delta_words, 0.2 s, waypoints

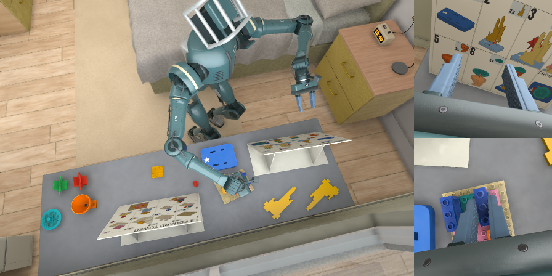R 176 1158 203, 42 89 20, 42 0 -91, 14. L 467 997 543, 23 57 -79, -96 -1 -29, 55. Base. Camera 1256, -2 93 36, 100 2 0

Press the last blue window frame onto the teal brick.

R down 6 tipaway 0 close 14 L right 1 down 1 tipaway 0 B500500500
